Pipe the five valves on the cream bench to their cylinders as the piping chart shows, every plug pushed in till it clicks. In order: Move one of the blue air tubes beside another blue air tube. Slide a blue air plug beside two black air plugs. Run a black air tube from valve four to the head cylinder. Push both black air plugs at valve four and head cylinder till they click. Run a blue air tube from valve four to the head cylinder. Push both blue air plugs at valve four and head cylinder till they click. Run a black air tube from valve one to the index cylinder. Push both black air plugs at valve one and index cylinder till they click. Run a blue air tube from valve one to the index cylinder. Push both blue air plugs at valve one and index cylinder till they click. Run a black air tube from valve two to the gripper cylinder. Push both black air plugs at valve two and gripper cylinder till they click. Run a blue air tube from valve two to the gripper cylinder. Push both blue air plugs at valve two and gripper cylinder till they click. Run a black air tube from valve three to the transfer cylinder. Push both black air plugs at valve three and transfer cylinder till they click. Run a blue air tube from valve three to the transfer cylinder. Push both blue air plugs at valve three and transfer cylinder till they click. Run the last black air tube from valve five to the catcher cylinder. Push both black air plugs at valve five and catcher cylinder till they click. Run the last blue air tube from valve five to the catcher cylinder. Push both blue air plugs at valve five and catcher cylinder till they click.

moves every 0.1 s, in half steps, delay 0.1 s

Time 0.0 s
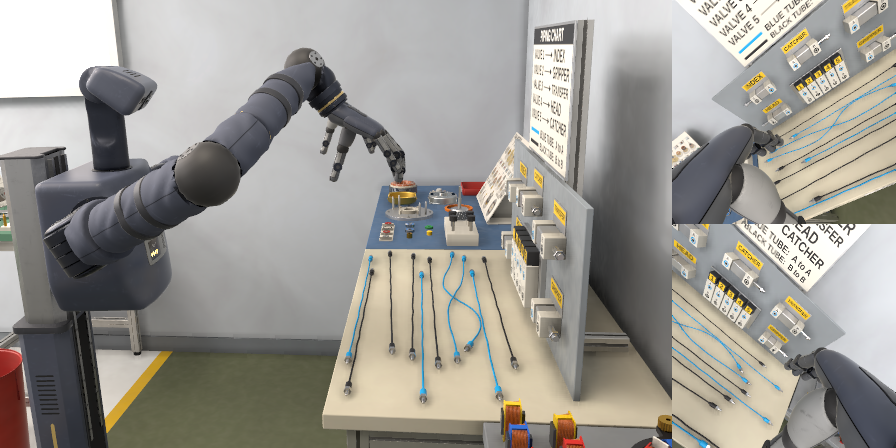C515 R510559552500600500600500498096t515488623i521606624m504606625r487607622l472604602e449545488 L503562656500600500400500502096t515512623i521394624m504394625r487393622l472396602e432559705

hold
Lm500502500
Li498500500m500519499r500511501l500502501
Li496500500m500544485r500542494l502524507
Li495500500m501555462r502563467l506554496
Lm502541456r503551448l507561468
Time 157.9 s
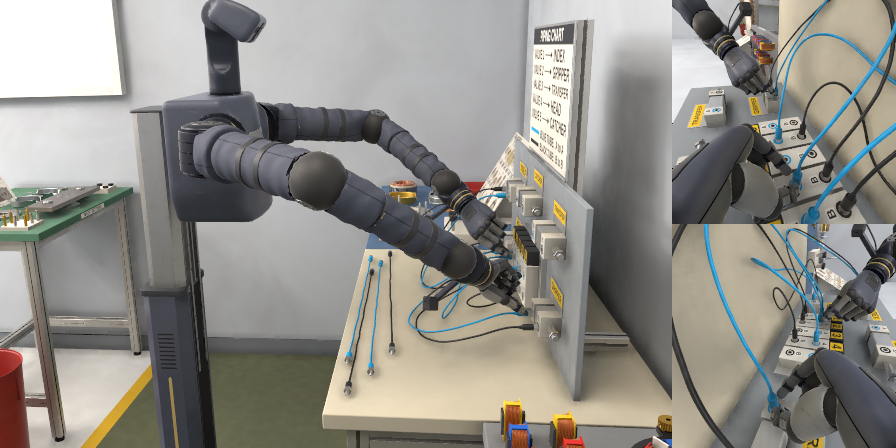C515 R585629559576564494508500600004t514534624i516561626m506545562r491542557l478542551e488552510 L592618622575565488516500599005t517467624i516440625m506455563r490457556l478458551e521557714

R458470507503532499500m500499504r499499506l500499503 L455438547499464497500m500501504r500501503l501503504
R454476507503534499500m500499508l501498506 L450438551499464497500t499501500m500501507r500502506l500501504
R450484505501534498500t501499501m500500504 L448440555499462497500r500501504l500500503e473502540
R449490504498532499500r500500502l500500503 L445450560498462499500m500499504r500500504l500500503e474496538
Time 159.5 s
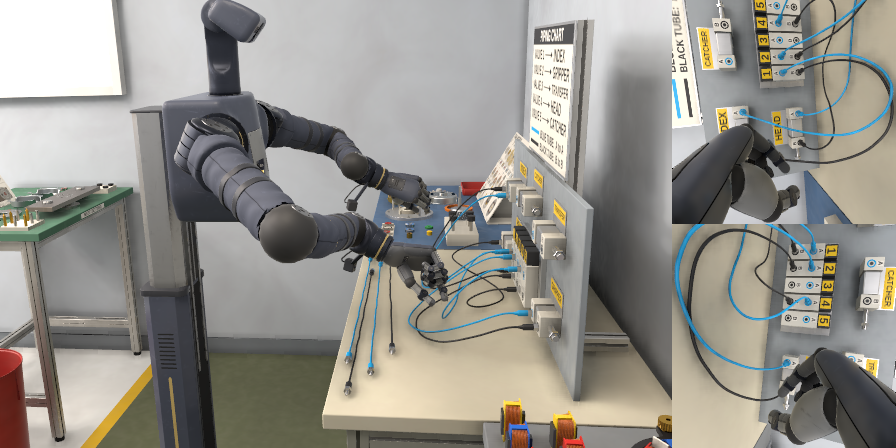C515 R543625561541563435587494549007t515530625i515563626m507543574r490541565l478539559e477574507 L550609683550564558422505562008t516469624i515437625m506456574r490459566l478461560e491570748

R456522503500534500500 L464552581500464500500
R458526503500534500500 L465556580500464500500
R460526504498534499500 L469558577500464500500
R466526502498530499500 L474554566500470500500
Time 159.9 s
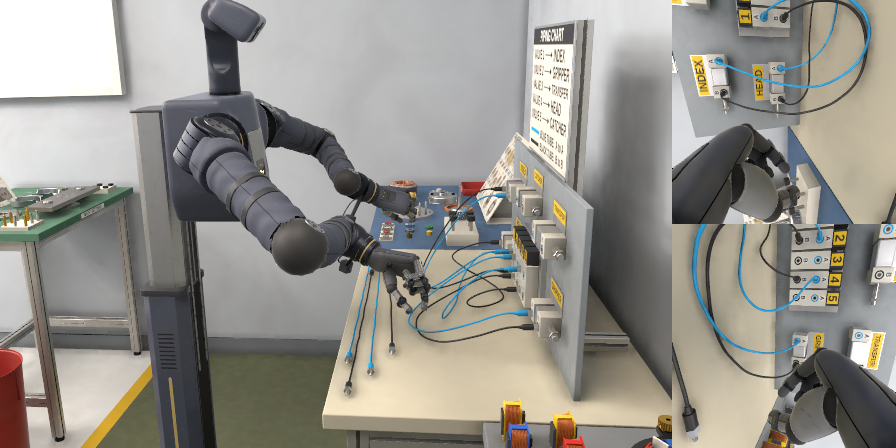C515 R533629562524564427596494526007t515530625i515563626m507543574r490541565l478539559e480582513 L541621701534564569408506539008t516469624i515437625m506456574r490459566l478461560e483572753

R475524503501524498500 L480544551500476500500
R481522507503520499500e467568527 L483540539500480500500
R482524503501520498500e424610536 L485540536500480500500
R479532496500526500500e404620549 L485544533500480500500
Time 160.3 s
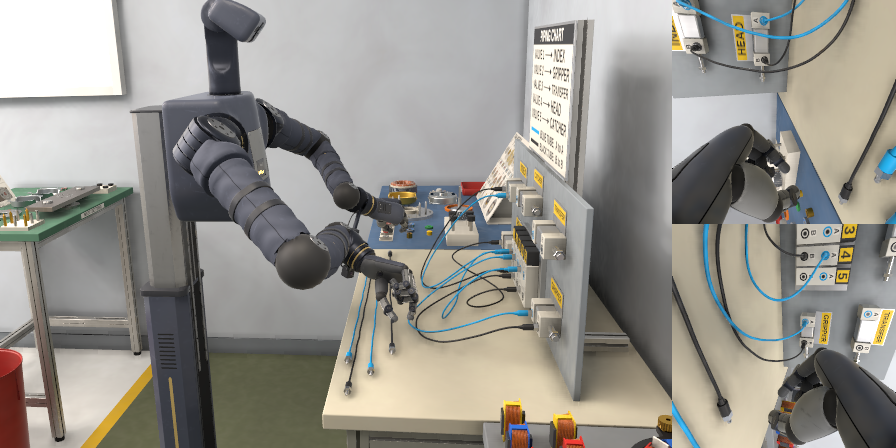C515 R527634563510564424599493508007t515530625i515563626m507543574r490541565l478539559e479593520 L536631713520564574402507520008t516469624i515437625m506456574r490459566l478461560e479573754

R478536494498526499500e413598557 L485548528498482499500
R485534498498516499500e436562543 L491544518500488500500
R493528500e460534523 L496534510
R498516499e480514509 L501516503
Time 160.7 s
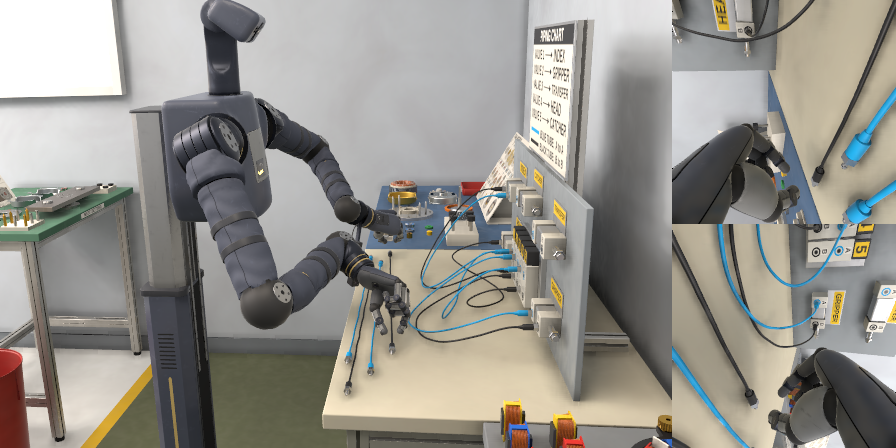C515 R522641562498565424599493491007t515530625i515563626m507543574r490541565l478539559e462613530 L533641719511564576401507508008t516469624i515437625m506456574r490459566l478461560e478577753

L500504500
hold
hold
hold
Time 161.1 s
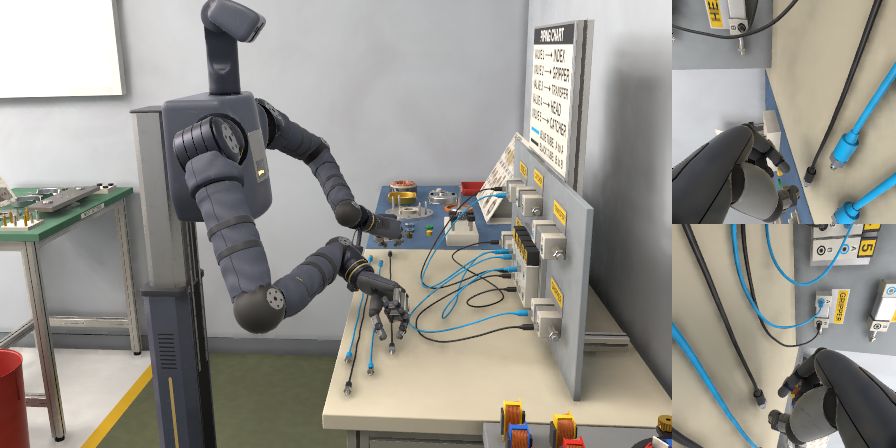C515 R521643562498564423599492491007t515530625i515563626m507543574r490541565l478539559e459615531 L533643719510564576401507508008t516469624i515437625m506456574r490459566l478461560e479578753

hold
R500498500
hold
hold
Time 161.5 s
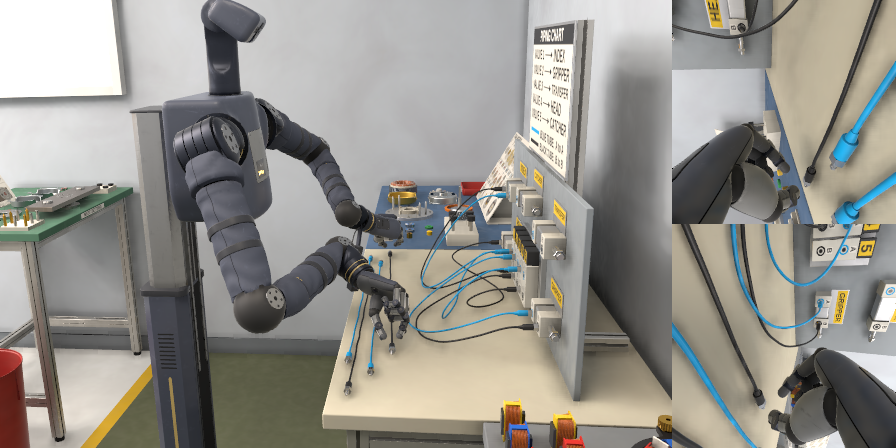C515 R522643562498564423599492491007t515530625i515563626m507543574r490541565l478539559e459615531 L533643719510564576401507508008t516469624i515437625m506456574r490459566l478461560e478578753

R500510500 L500512500
R501522498e484510507 L499524502
R501530498499498502500e475516510 L499530502499498497500
R500530500e479512508 L499530502
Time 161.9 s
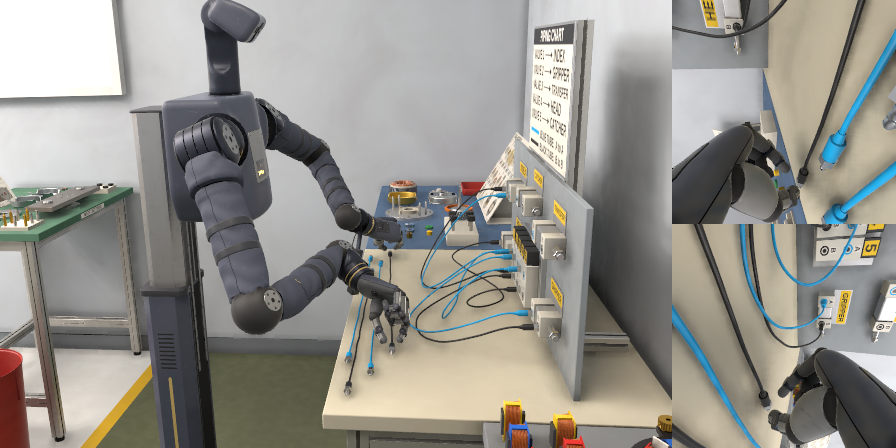C515 R522646562498564423599493491007t515530625i515563626m507543574r490541565l478539559e458616532 L533646719510564576401507508008t516469624i515437625m506456574r490459566l478461560e479579752

R500526500500496500500 L497528501
R500520500 L498520499
R498512499 L500514500t502501501
Rt504499500 Lt504502501
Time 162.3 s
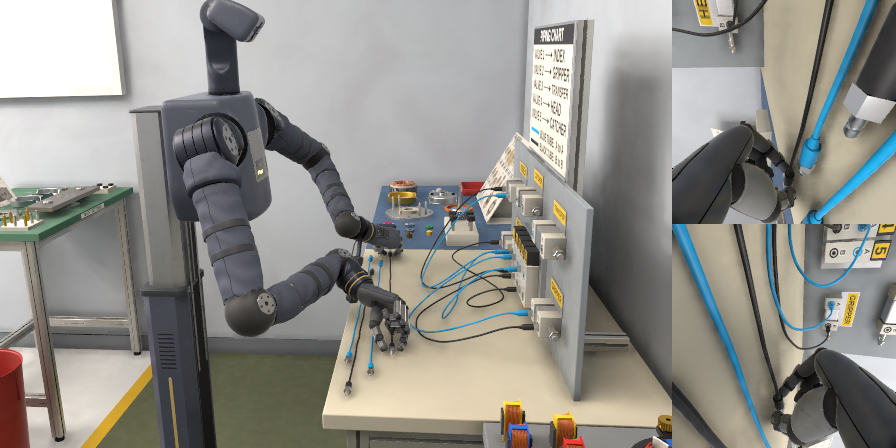C515 R522650562500564423599492493007t512531624i515563626m507543574r490541565l478539559e455617533 L533650719511564576401509507007t511468623i515437625m506456574r490459566l478461560e479581751

Rt505498500i500500499 Lt505502501
Lt506503501
Rt505503501i501494500 Lt505498501i500503500
Rt504503501i501495500 Lt504497501i500504501
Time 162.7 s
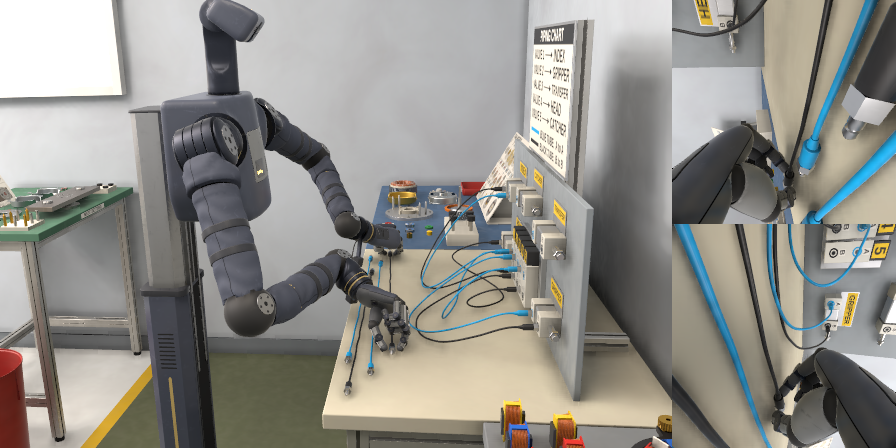C515 R522650562500564423599492493007t512531623i515564625m507543574r490541565l478539559e455617533 L533650719511564576401509507007t511468624i515437625m506456574r490459566l478461560e479582751

Rt504504501i501494500 Lt504496500
Rt503506500i501491499 Lt504494500i501507500
Rt503507500 Li501509499
Rt503507500i501490499 Lt503495500i501509499
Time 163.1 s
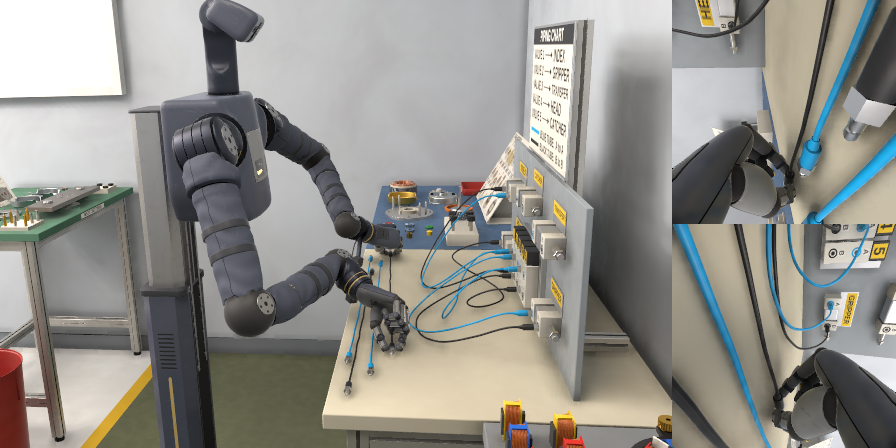C515 R522650562500564423599492493001t512536625i515561627m507543574r490541565l478539559e455617533 L533650719511564576401509507002t512465624i515440627m506456574r490459566l478461560e479582751

Rt503503500i501490499 Lt503498499i501507498
Rt504506498i502489497 Lt504492498i502512496m500500498r500500499l501499498
Rt504511496i503484494m500500497r500500498l501500498 Lt504487495i503517493m500500497r500500497
Rt505516494i504482493r500500497 Lt504485495i503519493m500500497l501500497
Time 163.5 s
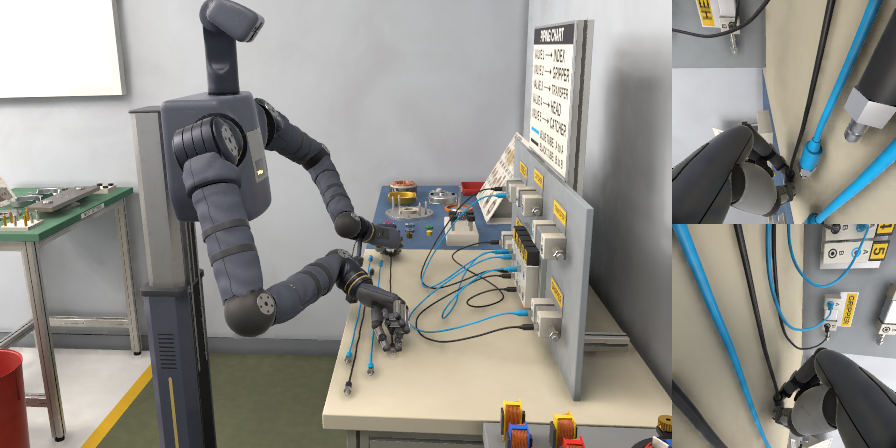C515 R522650562500564423599492493000t512536625i515559627m507543574r490541565l478539559e455617533 L533650719511564576401510507000t512464624i515441627m506456573r490459566l479461559e479582751

R498508499i503483493m500500497l501500497 L496510502m500500497r500500497l501500497
R499502502t503517494i503479492m500500497r500500497 L496502500m500500497r500500497
R499492506t503516495m500500497r500500497l501500498e492508509 L497492498t503488496m500500497r500500497l500500498e505490503
R500474507i504479493m500500497l500500498e488512516 L499478494m500500497r500500497l500500498
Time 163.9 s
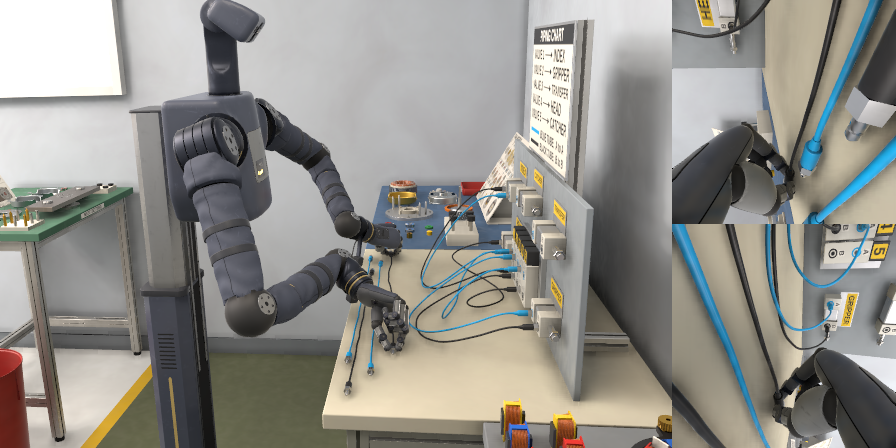C515 R522650562500564423599492493000t513538624i515559627m507543570r490541562l479539556e455617533 L533650719511564576401509507000t513463624i515441626m506456569r490459562l479461556e479582751

R499464509t503513496i503484495m500500497r500500497l500500498e487514520 L500464493t503489496i503516494m500500497l500500498
R498464508t503510497i502489497m500500497l500500498e486514522 L496462491t502492498i502511497m500500497r500499497l500499498
R499468506m500500497r500501498l500501498e488514523 L498468492t502493498i502509497m500500497
R501482503t503511497m500501498e493508515 L500482496l500499499
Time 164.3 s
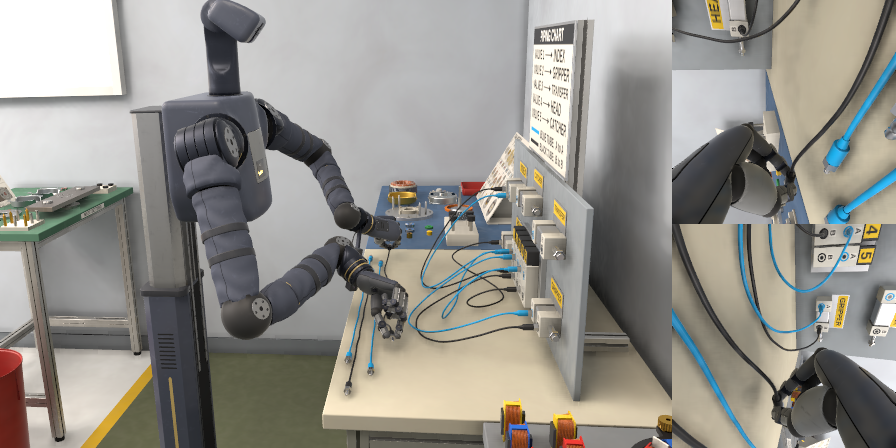C515 R522643564499564423600493493000t513536625i516558627m507543566r490540559l479539553e452620537 L533643717510564576401508507000t513465624i516443626m506456566r490459558l479460553e480579752

R502494501t502511497 Lt502491498r499499499
L500498500i501508498
hold
hold
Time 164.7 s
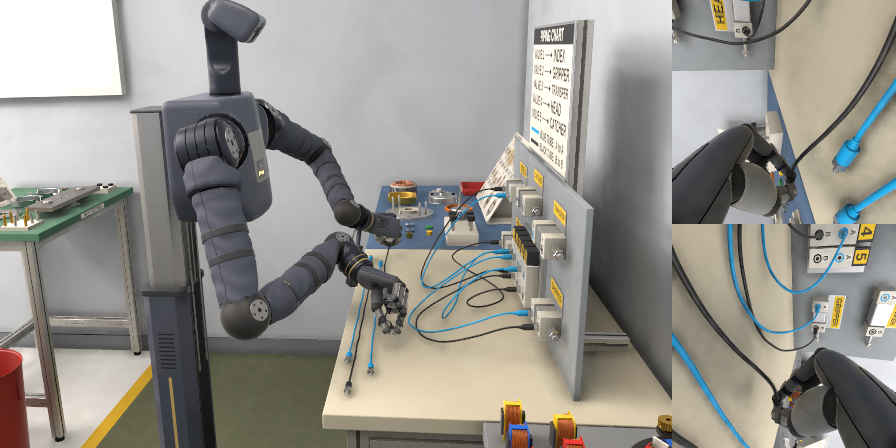C515 R522641564499564423600493493000t513536625i516558627m507544564r490541558l479540552e451621539 L533641717510564576401508507000t513465625i517442626m507456564r490458557l478459552e480578752

hold
hold
R500502500
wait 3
R507492497 L505488491
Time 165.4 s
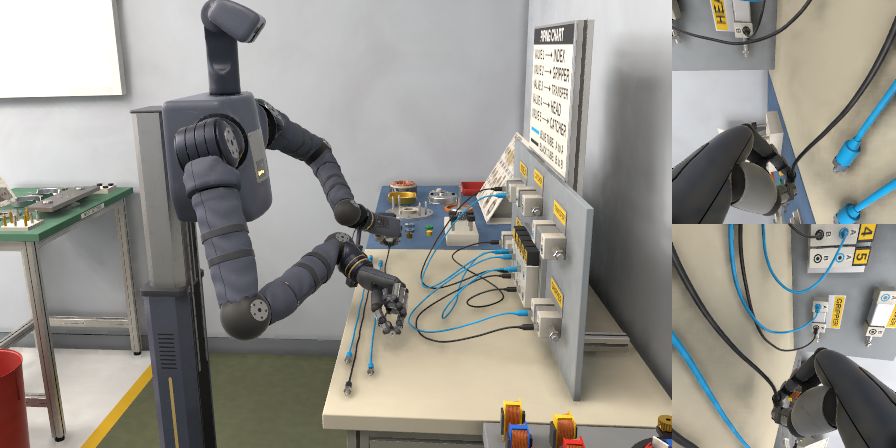C515 R522641564499564423600493493000t513536625i516558627m507544564r490541558l479540552e451621539 L533641717510564576401508507000t513464625i517442627m507456564r490458557l478459552e480578752

R513484494500498500500e499502506 L511472481500504500500
R519476493500492500500e492502502 L519456469500510500500
R520472491500482500500i501490497m500500501l500501501e492494486 L523444462502514501500t501493498m500500501r500500501l500500501
R522466488500476500500 L529432452502520501500
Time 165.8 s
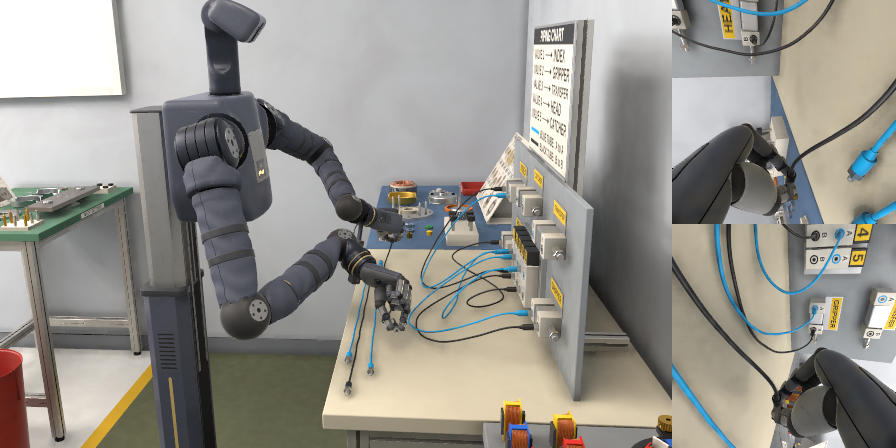C515 R524638563501564423600493496000t513536625i516558627m507544564r490541558l479540552e451621539 L535636714513564576401508510000t513464625i517442627m507456564r490458557l478459552e482577751

R526464485499472502500 L535424446502524501500
R528464484499472502500 L539422444502524501500
R528464484500472500500 L541422445499526502500
R527464486500472500500 L543424444499526502500
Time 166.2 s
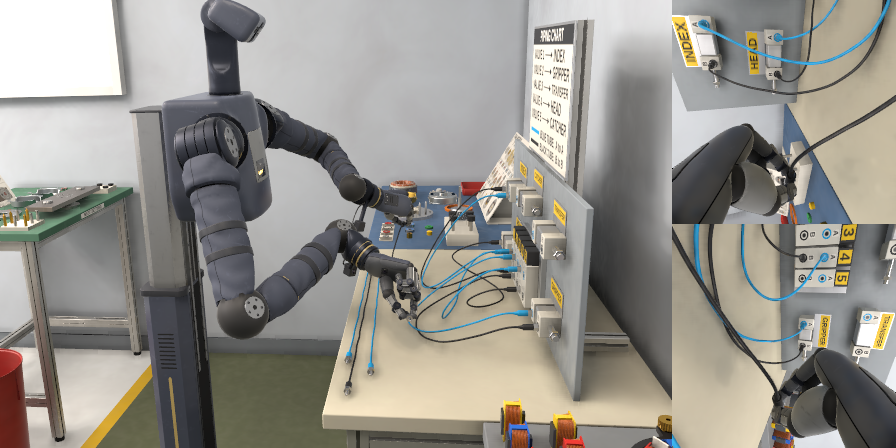C515 R530631561515564424599494515000t513536625i516558627m507544565r490541558l478541553e451617531 L543621703524563573404507526001t513465625i517442627m507456565r490458558l478459553e487574750

R524464487499470502500i502489497 L546426444500526500500t502491497e538476481
R526464485499470502500t503513496i502488496r500501500l500500499 L547434435502528501500t502492497
R528464484500472500500t503511497i502489497 L545442427502528501500t502491497i501509497
R528466484500472500500t503512496i502487496 L541454417500528500500t502490497i501511496m500500499r500499499l501500499
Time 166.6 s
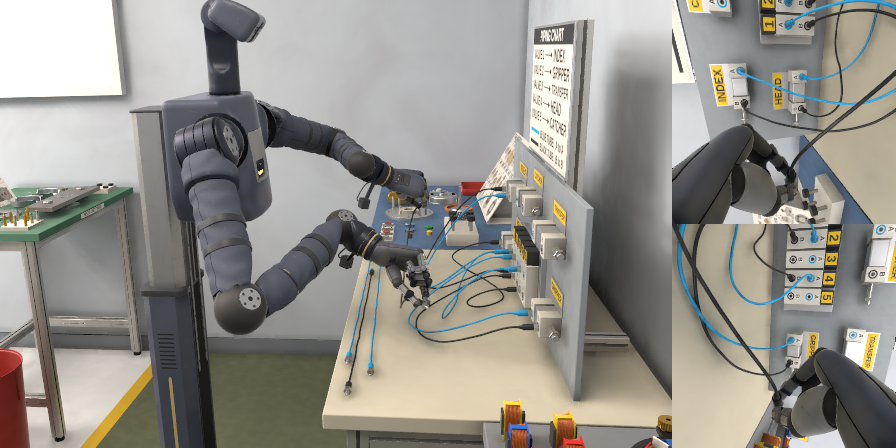C515 R537623558531563429593495536000t513536625i516558627m507544565r490542558l478541553e452610521 L553605690537563568411505544000t513464624i517442627m507456565r490458558l478459553e494570746

R528464484499472502500t502511497i501489497 L539464414500528500500t502491498i501509497m500499499
R527464486499472502500t502512496i501487496m500500499 L535472409500528500500t502492498i501508497e550492453
R527462486500472500500t502514496i502486495r499500499 L532476405502528501500i501507498m500500501e549494450
R528464484502472501500t503515496i503485495m500500498r499501498l501500499 L531482404502530501500i501508498e543498449
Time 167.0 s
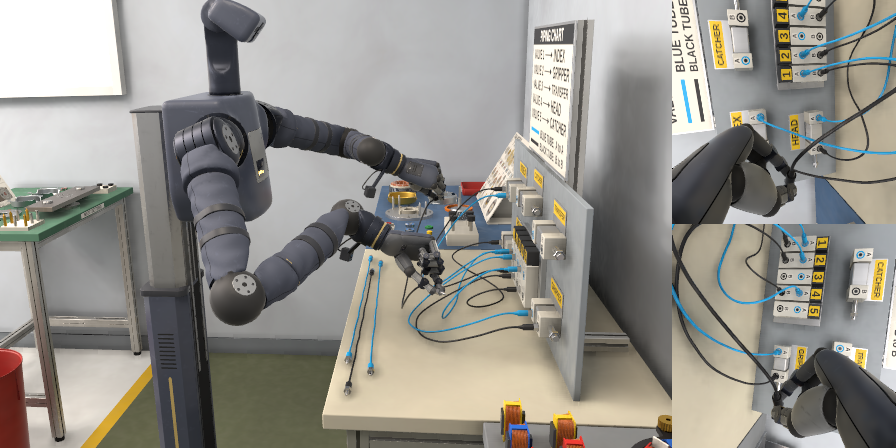C515 R543616555544563436584497554000t513536625i516558627m507544565r490542558l478541552e453602512 L562597671550563559422505562001t513465624i516443626m507455564r490457558l479459552e505569737

R529464483501472503500t503516495i503484494 L529486403499530502500t501492498e539498449
R529466483499470502500t503517494i503483494 L527490402499532502500t501491498i501510497
R531466484500470500500m500501499l500501499 L527492402500532500500t501490497i501511496m500500499
R531466484502472501500 L527498402500532500500t502488497i502512496m500500498r500500499l500499499
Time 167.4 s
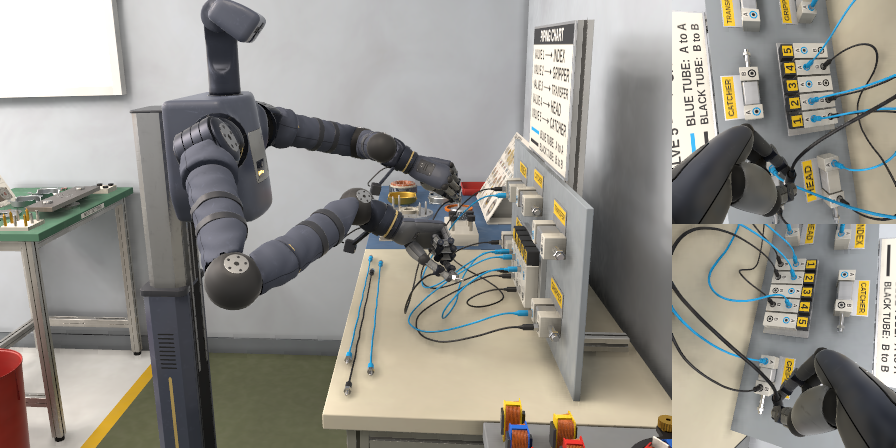C515 R550608552556564447570498571000t513537625i517558627m507544563r490543556l478541552e453591504 L568593649561564547437503578001t513465624i516442627m507456566r490457558l479459552e514568725

R531466484501472503500 L527506402500532500500t502487496i502513496
R534468483499472502500 L528516405500534500500t502485495i502514495e521502450
R535470484500472500500 L528528409501534503500m500499499r500499499e518502455
R535472484500472500500 L527548421501534503500i503515494e511510462
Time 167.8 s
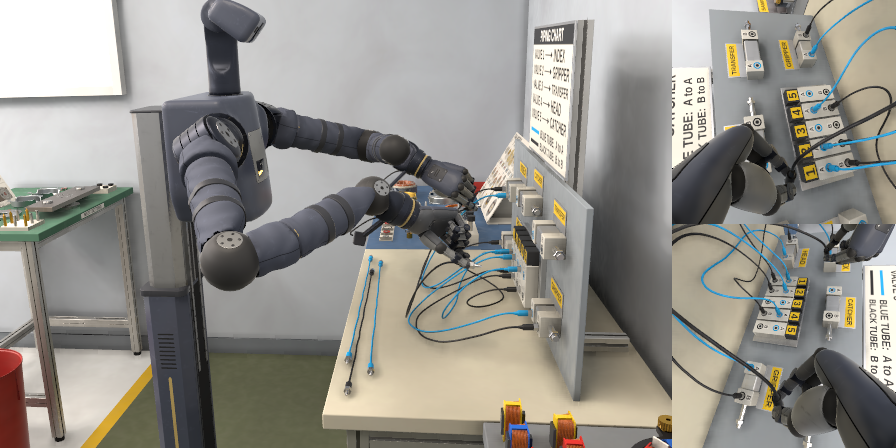C515 R557601549565564459554499584000t513537625i517558627m507545563r489543556l478542551e453581499 L575594627570563532457502590000t513464624i516443627m507456564r490457557l478458551e520569713

R538474484499472502500 L526566434499536502500t503486495
R541476483501470503500 L521588459499536502500
R543476484501470503500 L517600484500536500500
R543480487500472500500 L514602499500536500500
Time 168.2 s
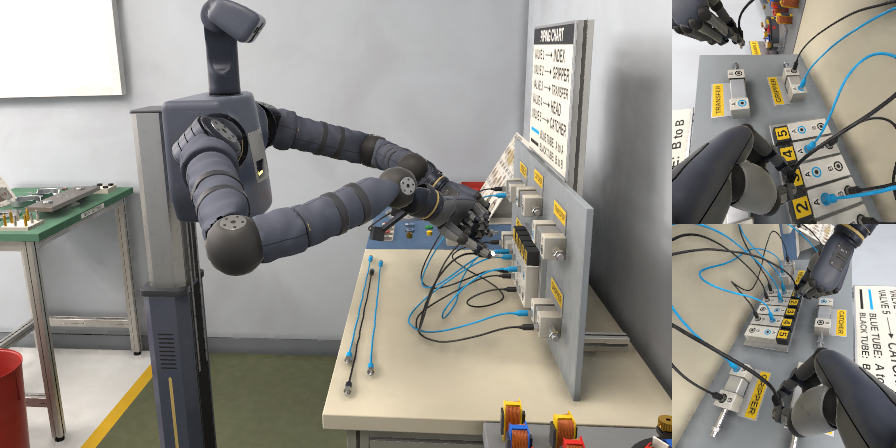C515 R566595546571565473536499593000t513537625i517558627m507545563r489543556l478542551e457574497 L580607612575565514481500598000t512464624i517443626m507455563r490457556l478458551e521572706

R542486488500472500500 L516596505501534503500
R541492487500476500500t505514496i501484495 L520584505501528503500
R537496490500482500500t505513496i501486495 L524566503499524502500
R529502494500490500500t504509498i500490497 L523544500500514500500
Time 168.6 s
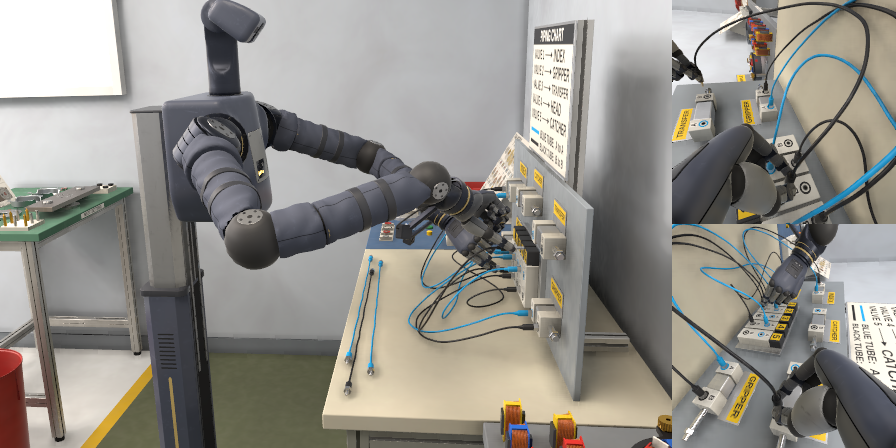C515 R575592543575565488517499599000t513537625i517558627m507545563r489543556l478542551e464574500 L584627611576565497505499600000t512464624i517443626m507455563r490457556l478458551e519576708

R521504496500496500500m500499502r500499501l501499501 L521526501500506500500
R510502499t503511497r500499502l501499502 L512512500t503488496i501512496
Rt502511497m500499502 Lt503492498i500508498
Lt503493498i500506498m500501501r500501501
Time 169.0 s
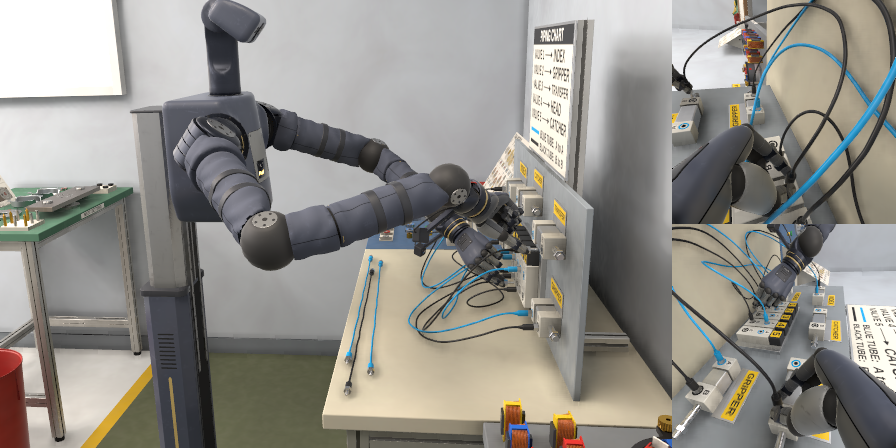C515 R580593542575565492512499599000t515536625i516558627m507545564r490542557l478541552e469575502 L588634611575565491512500599000t512464624i517443626m507455563r490457556l478458551e521574704

R499500502 Lt503492498i501507498m500501502l500501501
Lr500501502
Lt501492498
hold
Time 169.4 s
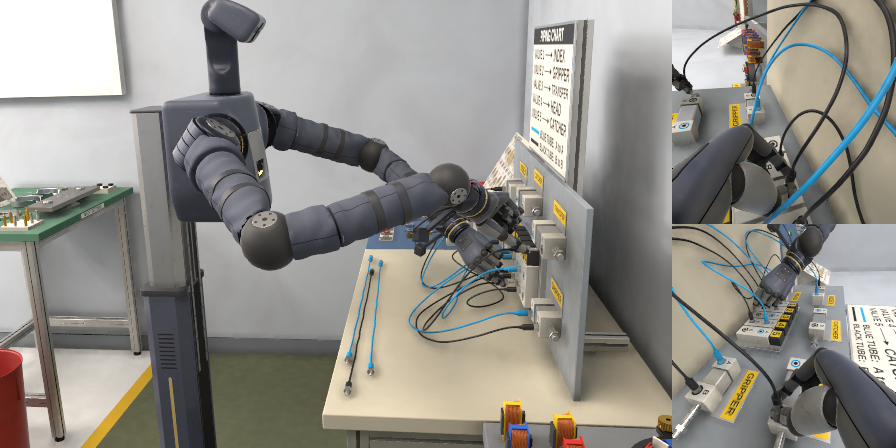C515 R580593543575565491512499599000t515536625i516558627m507544565r490542558l478541553e469575502 L588634611575565491512500599001t514464624i516442626m507456565r490458557l478459552e521574704

Rt501511497m500500501 L499502502
hold
hold
Lt502493498i501510497m500500501l501500501
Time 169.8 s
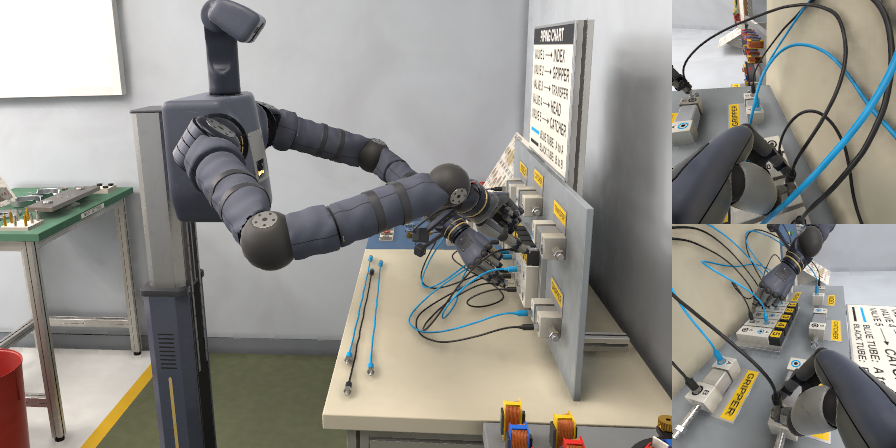C515 R580593543575565491512499599000t514536625i516559627m507544566r490542558l478541553e469575502 L588634611575565491512500599001t514464624i516442627m507456565r490458558l478459552e521574705

hold
R503500499499500502500 L502498501501500503500
R508498498500500504500 L504494500500498504500
R513498498501500506500t500510497i502489497 L508494498500498504500
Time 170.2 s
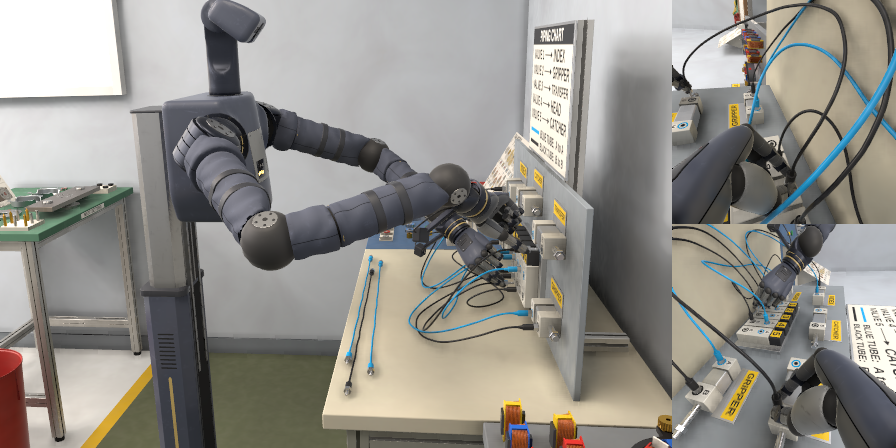C515 R580593542575566491512500599000t514536625i516559627m507544566r490542558l478541553e469575503 L588634611575566491512500599001t514465625i516443626m507456566r490458559l479459553e521573704

R513498498 L510498499
R507500500 L507498500
L503498499
hold
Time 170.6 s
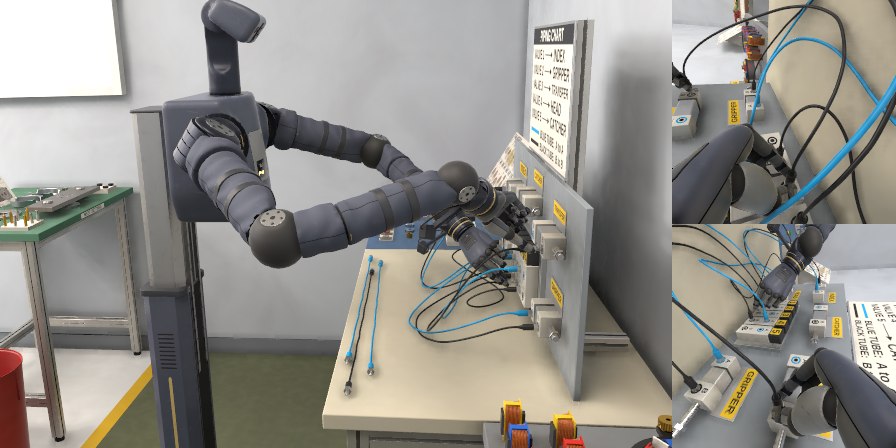C515 R583593542573568492512499599000t513537625i516558627m507544566r490542558l478541553e472575504 L590634611573567492511500599001t514465625i516443626m507456566r490458559l479459553e522571703

hold
hold
R503500499t502512496i502488496r500500501 L503500499t502491497i502511496
R507500500t502517494i502483494r501500500 L507502500t502486496i503515495
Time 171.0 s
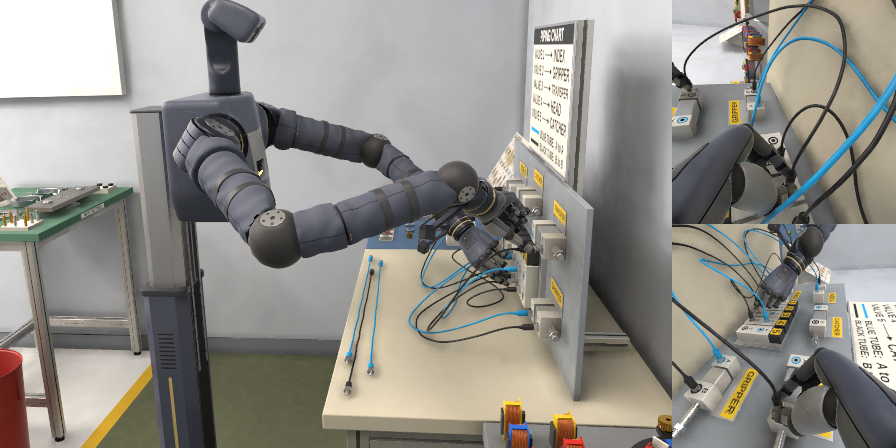C515 R583593542573567492512499599000t513537625i516558627m507544566r490542558l478541553e472575504 L590634611573567492511500599001t514465625i516443626m507456566r490458559l479459553e522571703

R514502499t503518494i503482494m500500498r500501499l500500499 L512504500t502485495i503516494m500500498r500500498l500499499
R518502497t503520493i503480493r500501498 L518504502i502516494r500499498l500499498
R517502496t503522491i504477491m500501498 L516502500t502483494i502518493
Rt503525490i503474489l500501499 L513502501t502480493i503520492m500500499
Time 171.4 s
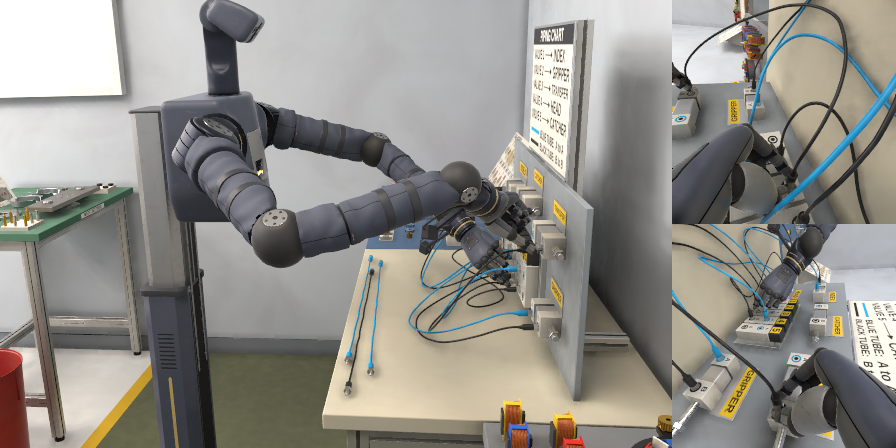C515 R584593542573567492512499599000t513537625i517558627m507544564r490543558l478541552e474575505 L591634610573567492511500599000t514465625i516444626m507455564r490458557l478458552e523570701

Rt503528488i505472487m500501499r500500499 Lt503477491i504523490r500500499
Rt504530486i506469485 Lt503475490i505526488
Rt504533484i506467483 Lt504472488i505528486m500499499
R507502497498498499500t502522491i503477491 L506504501501502498500t502482493i502519492m500500499
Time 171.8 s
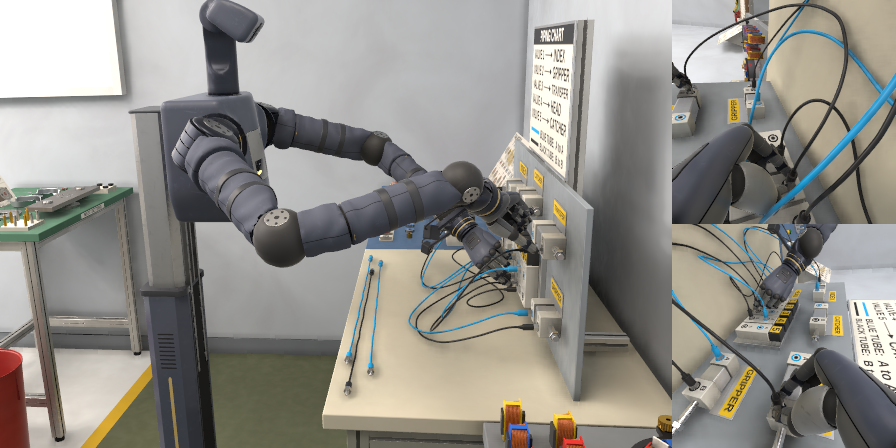C515 R584593542573568492512499599000t513537625i516558627m507545563r490543556l478542551e474575505 L592634610573567492511500599000t514464624i517444626m507455564r490457556l478458551e523569700

R501502498499490494500t501505499i501495499 L502504501499510494500t501496499i501505499m500501500
R496504500498486492500t500499500i499501500e490500494 L499504502498514492500t500501500i501499500m500501501
Rt500497500i499502499 Lt500502500i501497500
R499502502t500496500i499503499 L499502502t500503500i500497500
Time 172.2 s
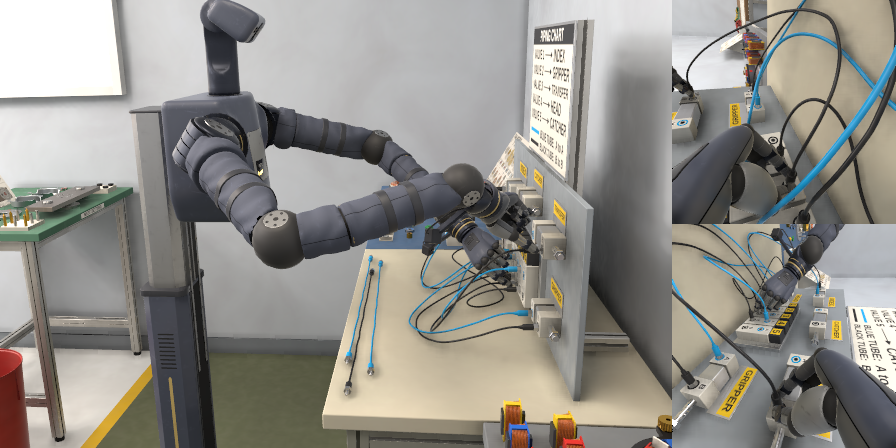C515 R584593542576565495506500600001t513537625i517559627m507545563r490543556l478542551e473575505 L592634610575565487517500599001t514466625i516442627m507456563r490457556l478458551e523568701

Rt501495500i499505499m500499501r500500501l500499501 Lt500505500i499494500m500500501r500500501l500500501
Rt502493499i498505499m500499505r500500503l501498503 Lt501505500i499495499m500500502r500500503l500502504
Rt502497499i499502499r500499504l501497504 Lt501503500i499497499m500501507r500501503l500501503
Rt501499500m500497505r500498507l500499504 Li499500500r500502506l501502505
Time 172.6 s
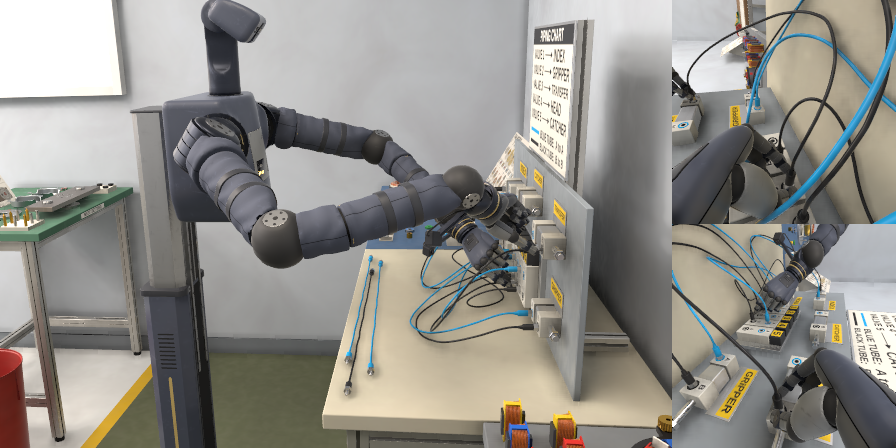C515 R584593542576564496505500600008t514531625i516564626m507545565r490543557l478541552e473575505 L592634610575564486518500598009t514470624i516437626m507456565r490457557l478459552e523568701

Rt501501500i500499500m500498504l500499503 Lt501499500m500500504r500502505l500500503
Rt500505500i500495500m499500506r500499505l501500505 L500500500t500494500i500506500m499499505r500501506l501501505
R500498500501498498500t500505500 L503502499500502500500i501507500
Ri500494500 Lt500495500i501507500
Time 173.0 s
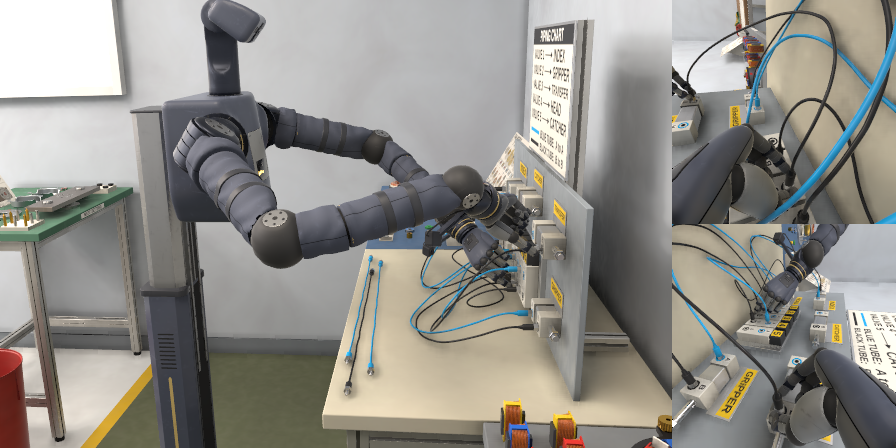C515 R584593542576564496505500600007t515531624i516563626m507542571r490541565l478539557e473575505 L592634610575564486518500598008t515470624i515438626m507457571r490460564l478460558e524568701

Rt500504500i500494500 L501500498t500495500i501507500
Rt500504500i500498500 Lt501490497i502511496m500500499r500500499l500500499
Rt501504499i501494498 Lt502478492i504523490m500500497r500500497l500500497
R503502499t502514495i503484494m500500498r500500498l500500498 L503500499t503468486i506532484
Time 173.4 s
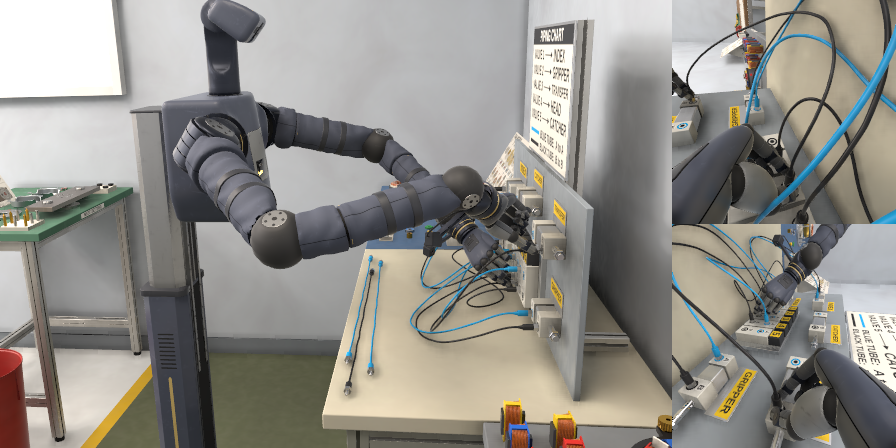C515 R584593542577564497504500600001t515535625i516559626m506544574r490540566l479539560e473575505 L592635610575564486519500598002t515466625i516443627m506456574r490460566l479461560e524567701

R506500499t503524490i505475489m500500497r500500497 L506500499m500500497r500500497l501500497
R508500498t503527488i505473487l500500497 L508498498m500500497r500500497l501499497
R514500497t503527488i506472487m500500497r500500497l501500497 L514498499m500500497
R517502496m500500497r500500497 L517500499m501500497r500500497l500500498
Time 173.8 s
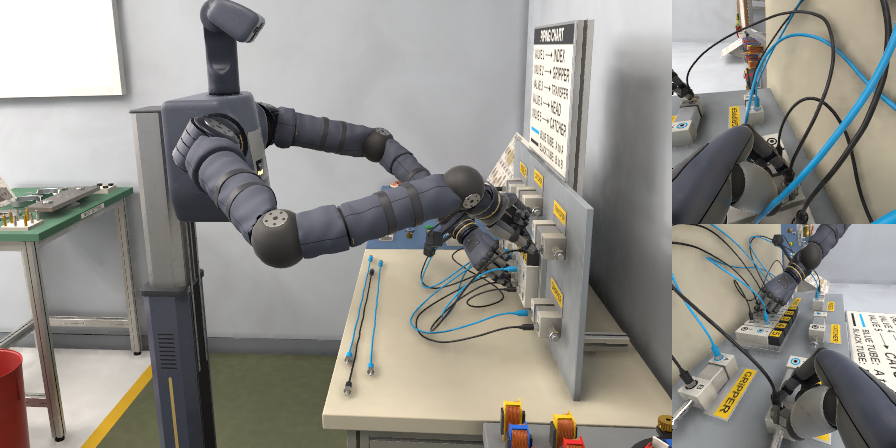C515 R584593542577564497504500600000t515537624i516557625m506544572r490540563l479539558e474575505 L592635610575564485519500598000t515465625i516445626m506456570r490460562l479461556e524566700

R521502496i505472486m500500497r500500497l501501498 L522502499m501500497r500500497l500500498
R525502494m500500497r500500497l500500498 L523500500
R528504493 L528500501m500500497r499499498l500499498
R529506492t500526488m500500497r500501497l500500498 L531502500
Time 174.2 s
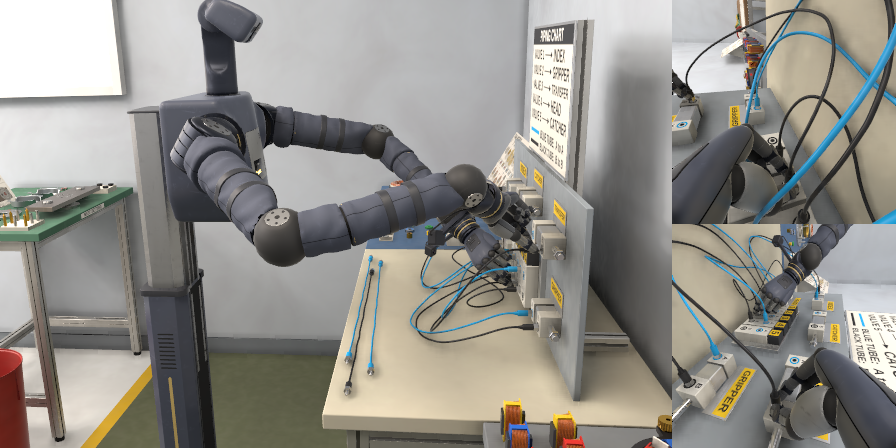C515 R585592542577564497504500600000t517537624i517557626m506544568r490540560l479540555e475575506 L593634610575564485519500598000t517465625i516445626m507456567r491460559l479460553e525564698

R530506493 L532502501m500500497r500499498
R526506492500502500500i504472486m500500497l500501498 L527500502
Rt500525489m500500497r499501498 Lm500499498r500499499l500499499
R520508494 L522502502
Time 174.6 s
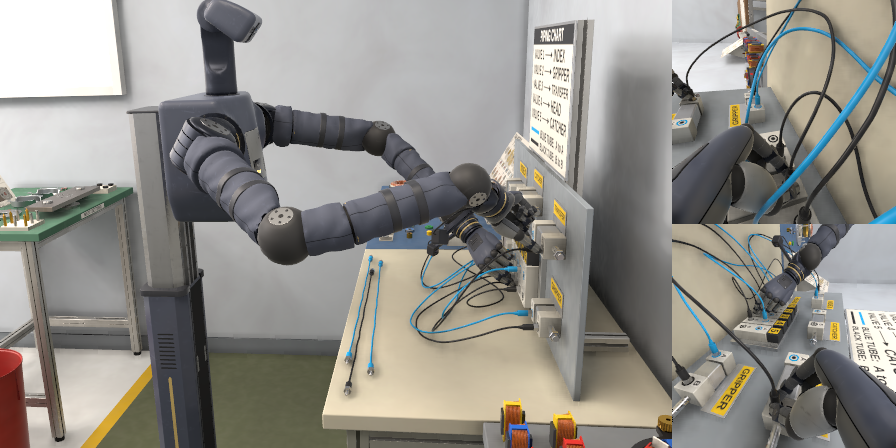C515 R586592542576564497504500600000t518538624i517557626m506544565r490541557l479540552e477575507 L594634610575565485520500598000t518465625i517445626m507456564r490459557l479459552e526562695

R509508496 L512504500
R498508499t500525489m500501499r500502499l500501499 L503504502t501469487r499499499
R493508500 L496502502
R490506501 L493502503
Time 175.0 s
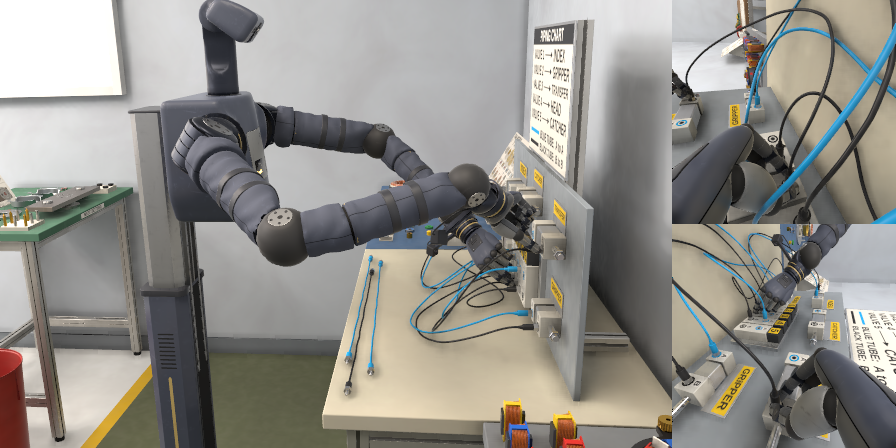C515 R586592542577564497504500600000t517537624i516557626m506544563r490542556l478541551e475575506 L594634610575564485519500598000t517465625i516444626m507455563r490458556l478458551e525564698

R492504502
Rt503526488
hold
hold
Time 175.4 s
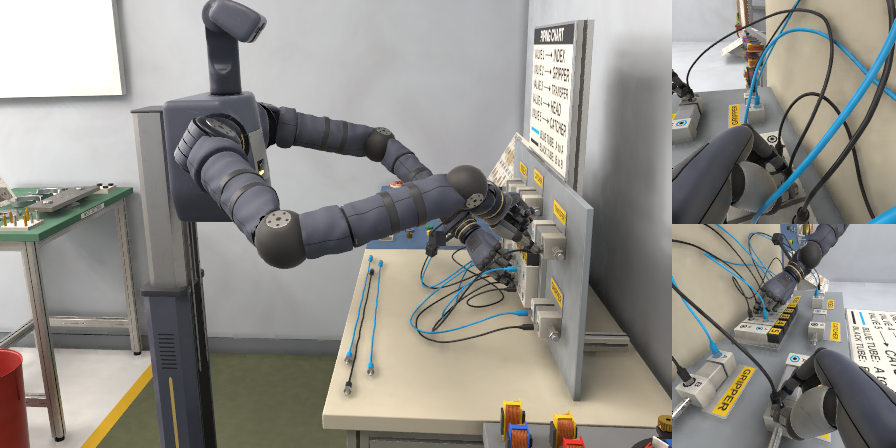C515 R586592542577564497505500600000t516537624i516557626m506545562r490543555l478542551e474575505 L594635610575564486519500598000t516464625i516444626m507455563r489457556l478458551e525566700

R496502502t502515495i503484494 L497500501t503472488i506529486m500500501r500500501
R494500501t500501500i500498500 L497498501t501484494i503516493m500500503r501502502l500501501
R487490502t500499500i500501500 L490484501500498500500t500499498i500500498m500503507r501502506l501502505
R477476503500504500500t500498500i500502500 L478468501500496500500t499505500i499493499m499502509r500501505l501503506
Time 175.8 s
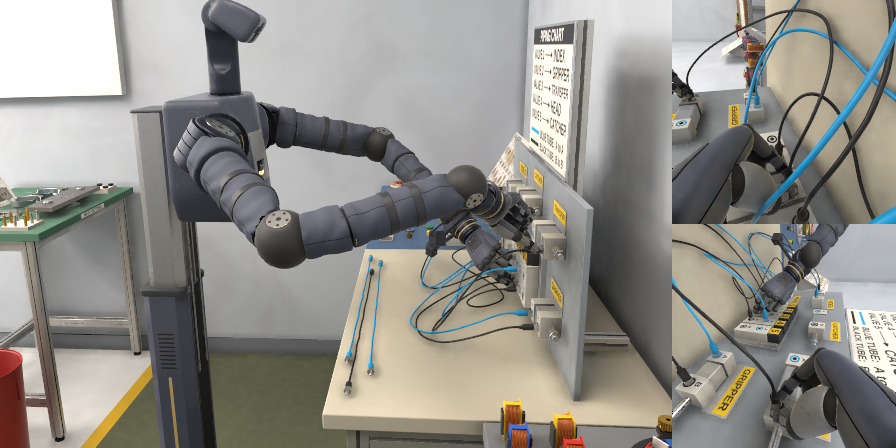C515 R585592542577564497505500600000t516536624i516558626m506545562r490543555l478542551e474575505 L594635610575564486519500598000t515464625i516444626m507455564r490458557l478459551e524566699

R462462505500516500500t500496499i499503499 L464448501500488500500t500505500i499493499r500501504l501501507
R447458505500528500500t500495500i499505500m500500502r500499502l500499501 L454434507498476499500t500506500m500499504r500500502
R437474504501534498500m500499505r500498504l500499504 L444432519498466499500t500503500i500497500m500500502r500500502l500500502e468550544
R431496502501534498500i500502500m500497506r500496505l500499503 L436438531499462497500t500501500r500500502l500500501
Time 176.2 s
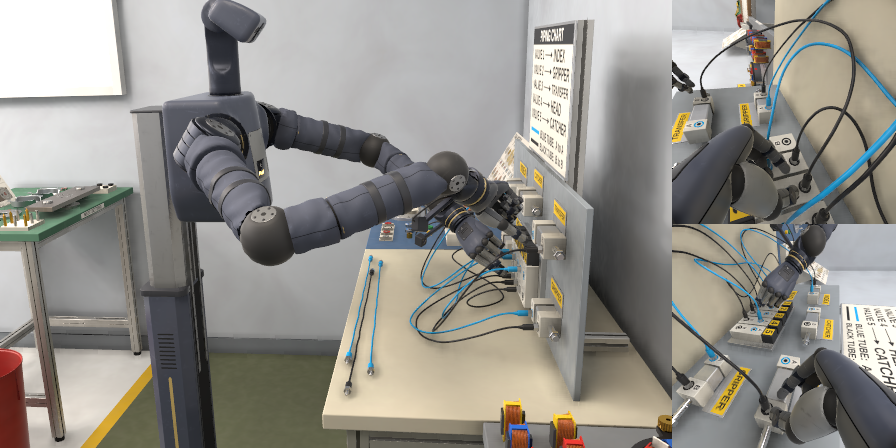C515 R578586542576564488516500599005t516533624i515561626m506545563r490543556l478541551e468572501 L587625611576565493510500600008t515469624i515437625m506457573r490460562l479461559e521572707

R431514502503534499500t500499501m500500505r500498506l501499505 L431456544499462497500t500499500m500500501r500500502
R432524500503536499500t499499500m500500503r500499503 L424474555498460499500i500501500r500500502
R435534502503536499500m500500502r500500502l500500503 L422484562498460499500r500500502
R438540502501536498500m500500502r500500502l500500502 L421492564499460497500
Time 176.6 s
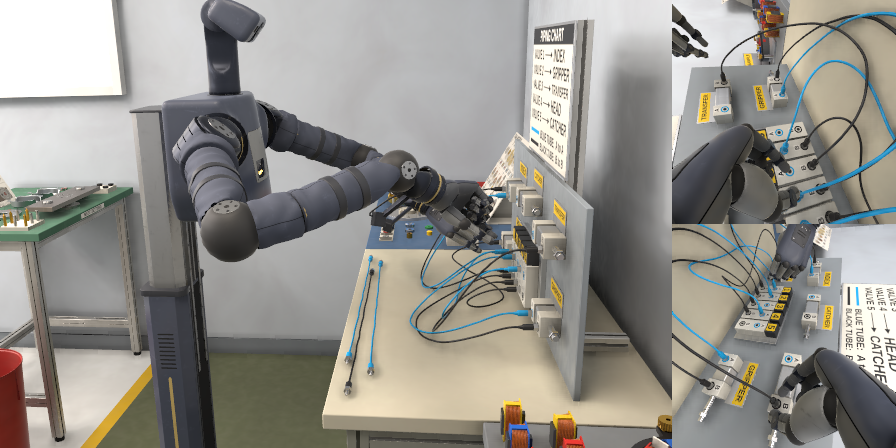C515 R563588542571563469541499591008t515531624i515563626m506544569r490540562l479540556e454568494 L572615621576564513482502598009t515470624i516436625m506457574r490460565l479461560e514581716

R442544502501538498500m500500502 L424498566501462498500e476524520
R444546499501538498500m500500502r500500502 L427504566500462500500e477522519
R446550500501536498500m500500502r500500502l501500501 L431508570500460500500e475524518
R446550500501536498500m500500502 L433512574500460500500
